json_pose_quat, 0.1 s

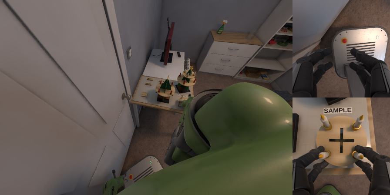R 348 -628 820, 34 -34 -87, -70 -71 0, 66, tips 19 -45 146, 18 38 146, -18 41 147, -18 -39 146. L 155 173 550, 5 -8 -100, -11 -99 8, 39, tips 18 28 147, 18 -28 147, -18 -28 147, -18 28 147. Base. Head -31 53. Camera 94 -40 1639, 51 -31 -80, -52 -86 0
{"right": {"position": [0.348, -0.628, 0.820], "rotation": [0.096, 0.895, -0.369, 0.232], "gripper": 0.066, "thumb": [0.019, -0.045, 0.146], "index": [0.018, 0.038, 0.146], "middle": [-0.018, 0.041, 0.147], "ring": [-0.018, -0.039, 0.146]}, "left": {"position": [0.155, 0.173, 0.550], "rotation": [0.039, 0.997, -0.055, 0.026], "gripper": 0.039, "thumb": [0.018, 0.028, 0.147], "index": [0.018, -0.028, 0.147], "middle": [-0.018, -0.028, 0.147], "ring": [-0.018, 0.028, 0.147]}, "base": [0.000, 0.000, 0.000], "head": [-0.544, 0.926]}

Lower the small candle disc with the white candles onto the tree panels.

{"right": {"position": [0.347, -0.628, 0.828], "gripper": 0.051, "thumb": [0.019, -0.042, 0.146], "index": [0.018, 0.036, 0.146], "middle": [-0.018, 0.036, 0.146], "ring": [-0.018, -0.034, 0.146]}, "left": {"position": [0.154, 0.173, 0.550], "gripper": 0.040}, "head": [-0.542, 0.926]}
